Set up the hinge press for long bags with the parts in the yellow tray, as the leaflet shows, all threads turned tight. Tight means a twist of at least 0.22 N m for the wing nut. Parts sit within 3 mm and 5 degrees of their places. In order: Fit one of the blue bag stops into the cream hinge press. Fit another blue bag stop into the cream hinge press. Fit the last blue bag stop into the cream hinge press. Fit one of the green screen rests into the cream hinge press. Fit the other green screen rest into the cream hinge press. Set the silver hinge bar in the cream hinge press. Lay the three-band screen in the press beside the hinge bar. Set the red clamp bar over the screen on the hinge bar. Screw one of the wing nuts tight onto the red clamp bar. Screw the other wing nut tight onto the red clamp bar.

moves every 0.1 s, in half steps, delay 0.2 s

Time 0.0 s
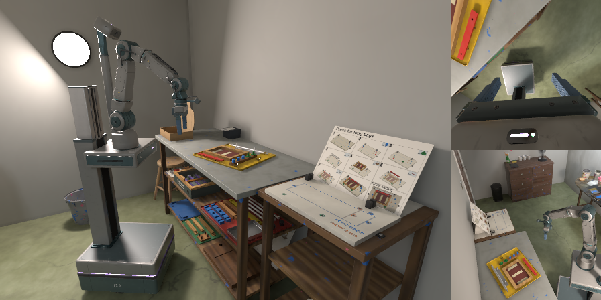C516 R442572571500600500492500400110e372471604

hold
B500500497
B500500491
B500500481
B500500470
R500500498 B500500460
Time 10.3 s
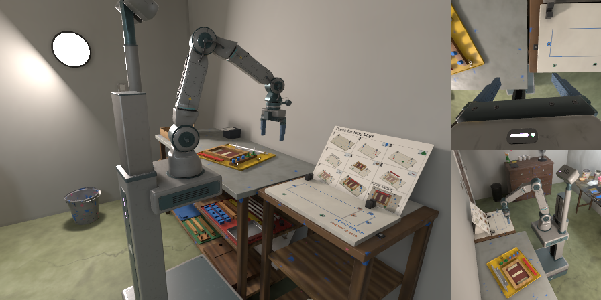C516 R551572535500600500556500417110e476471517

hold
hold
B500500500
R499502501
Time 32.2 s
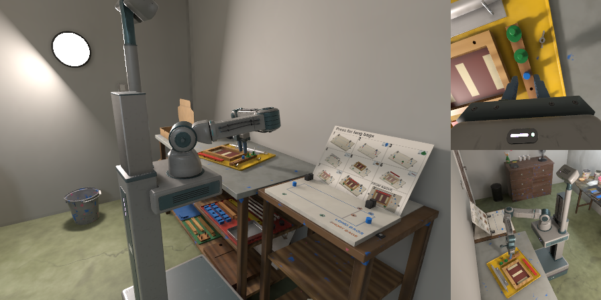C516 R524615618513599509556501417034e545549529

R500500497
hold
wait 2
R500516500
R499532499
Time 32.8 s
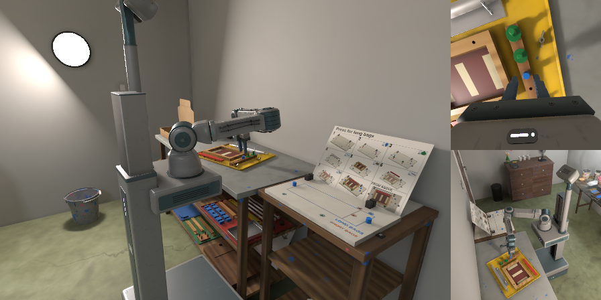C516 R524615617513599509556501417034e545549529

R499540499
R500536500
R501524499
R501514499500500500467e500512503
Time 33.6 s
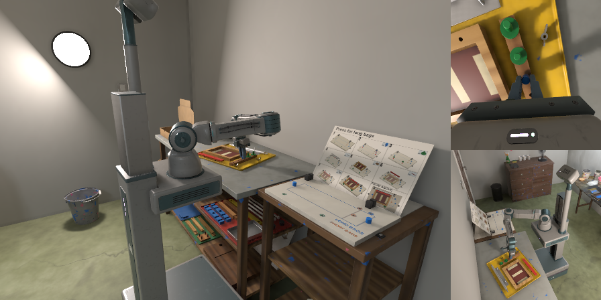C516 R524624617513599509556501417017e546553529

R500478500
R504452496
R520432470500502500500e502464463
R539428441500506500500e505464431
R560450413500508500500e506474404
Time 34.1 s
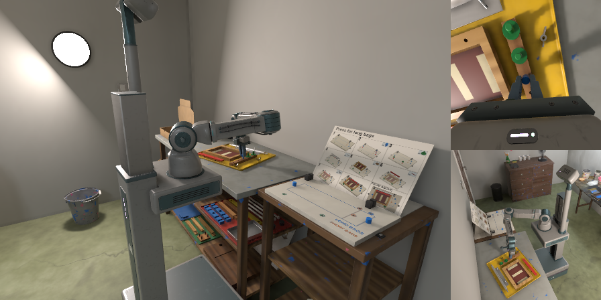C516 R524620617513599509556501417017e545550529

R569478398499510499500e504486385
R573494390499510499500e498498383
R573498390500510500500e491502381
R575500392499510501500e484502386
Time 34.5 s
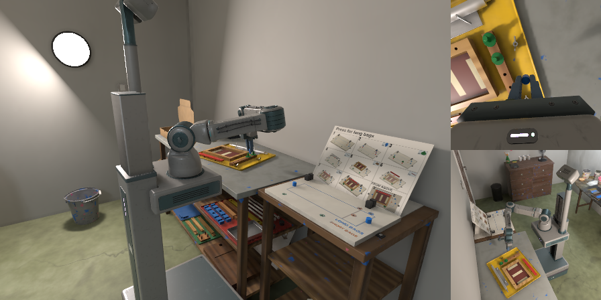C516 R535609601513599509552501414017e546545510

R575502392499512501500e477502393
R575500392499512499500e471502396
R573500390499510499500e467504403
R575500392499510499500e465508409
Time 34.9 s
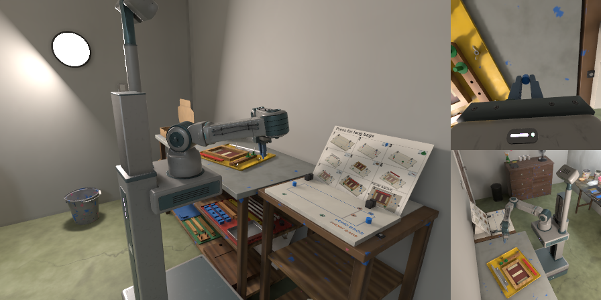C516 R551609578513599508545501411017e543546485

R573500393500510500500e462508418
R573500393500510500500e461506425
R575500392500512500500e461506433
R575500392499512499500e464504444
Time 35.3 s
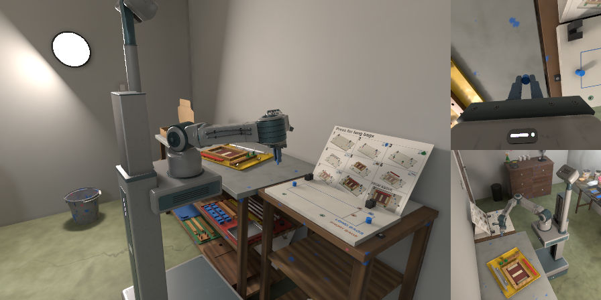C516 R566609555514599507538501408017e536547466

R575498392499510499500e467504453
R575498392499510499500e470508458
R575500392500510500500e475512465
R573500393500510500500e478512471
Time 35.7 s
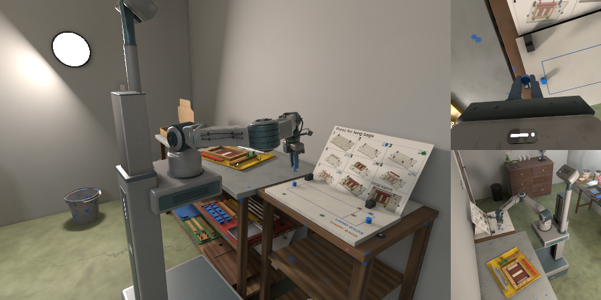C516 R582609532515599505531500405017e528548453

R573498393499510499500e484510479
R573498390499510499500e488504486
R575500392499512499500e498508496
R575500392500512500500e501508501
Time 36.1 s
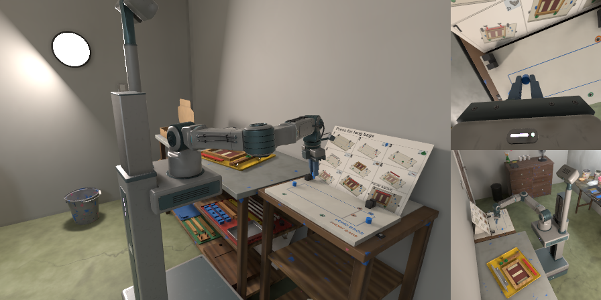C516 R597609509515599504524501403017e523551447

R575500392500510500500e512510511
R575498392499510499500e516510518
R575500395499510499500e526510530
R573506396499512499500e537514543
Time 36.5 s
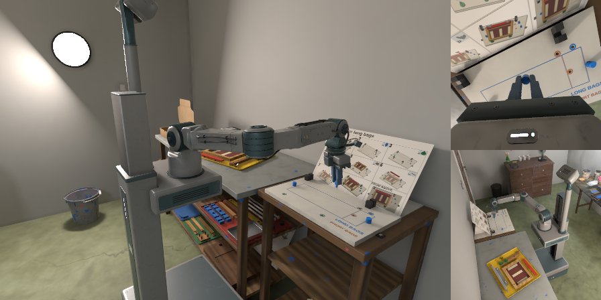C516 R613609486515599504517501401017e524553447

R571514402499512499500e543520557
R550528429e534522549
R529536461
R514524485
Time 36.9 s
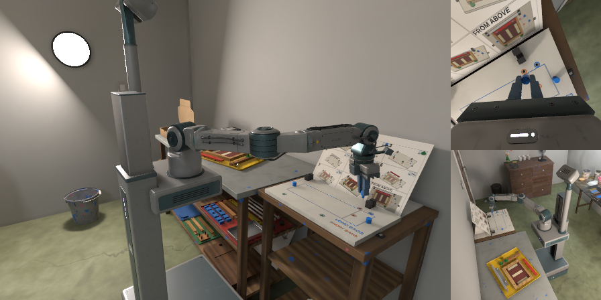C516 R628610463515599502509501400017e531556456

hold
hold
hold
R500520500
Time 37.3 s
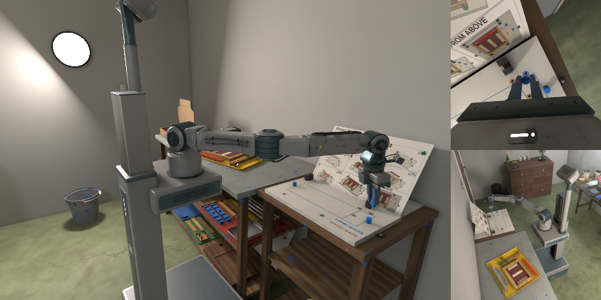C516 R632616458516599501508500400017e534559460

R500540500
R500540500
R499526501
R499524501
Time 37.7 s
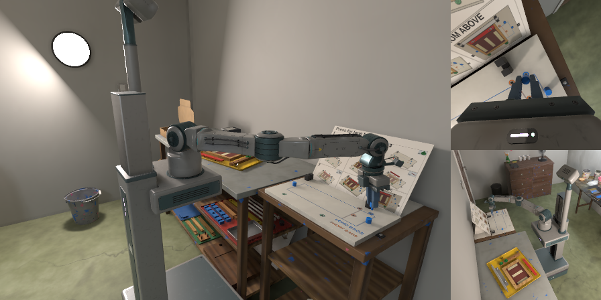C516 R632620458516599501508500400017e534561460

R500528500
R501520501
hold
hold
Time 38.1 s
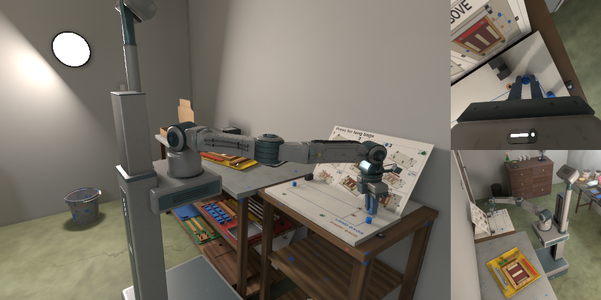C516 R631625458516599501508500400017e534563460

R500506500500500500514
hold
hold
hold
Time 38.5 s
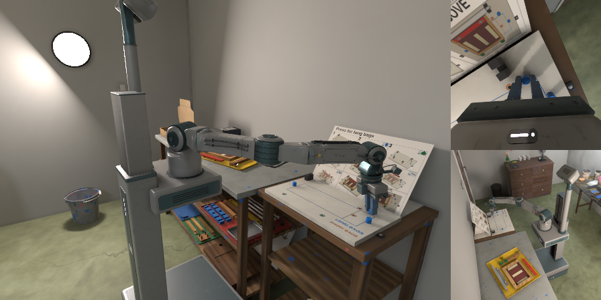C516 R631626458516599501508500400030e534563460

R500486500
R500464500
R489444517
R472436548e478468465
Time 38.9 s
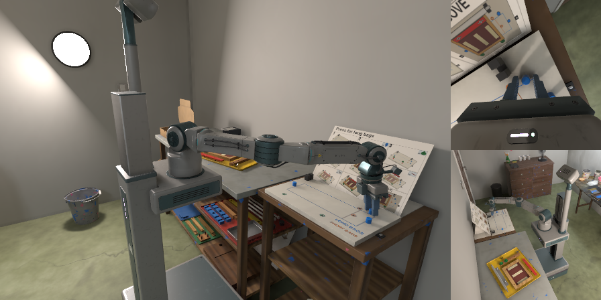C516 R631625458516599501508500400031e534563460

R454448578500500503500e473472461
R441472598e471476461
R434492611499500504500e475484471
R430500615500500506500e485490483
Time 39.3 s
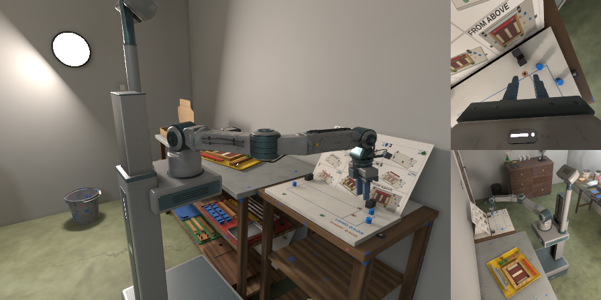C516 R625613469515599501508500400031e530557454

R431502617e491488492
R430502615502500504500e501492501
R430500615502500504500e507492510
R431502617502500504500e513492518
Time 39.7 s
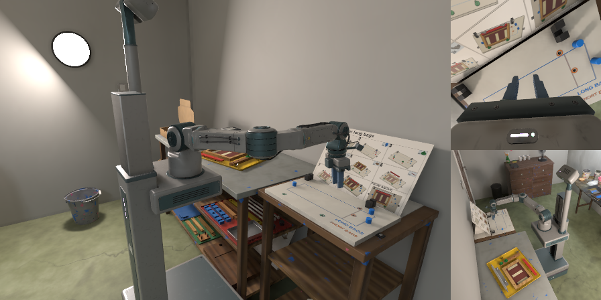C516 R611613493513599500508499400031e526554450

R433502615502500504500e519490526
R433502615500500506500e522494532
R433500615e527496539
R433500615500500503500e530494547
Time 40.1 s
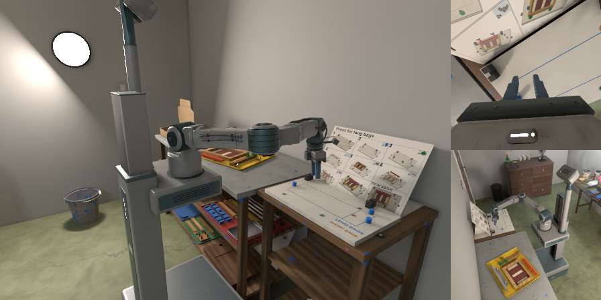C516 R597613517511599501507500400031e528552453

R433500615502500504500e533492556
R433502615e534496563
R434500614502500504500e535498568
R433500612e533496575
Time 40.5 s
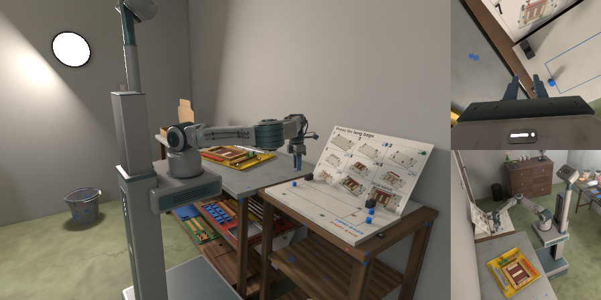C516 R583613542508600501507500400031e535550462

R433500612500500503500e532496583
R431500614499500504500e531500590
R433500615502500504500e527500594
R434500614502500504500e523502598
